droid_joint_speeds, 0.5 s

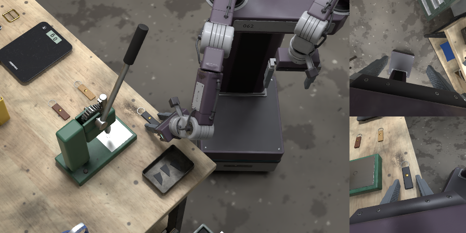R joints 12 80 52 -35 78 -40, 426 -412 17, -48 -47 -74, -70 71 0, 46. L joints -32 28 86 0 66 32, 406 -28 237, 0 0 -100, 0 -100 0, 110. Torso joints 767. Camera 1239 -423 1528, -48 4 -87, 0 100 5

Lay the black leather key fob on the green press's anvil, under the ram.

[0.00, 0.00, 0.01, -0.01, 0.00, -0.01, 1.00, 0.00, 0.00, 0.00, 0.00, 0.00, 0.00, 0.00, 0.000]
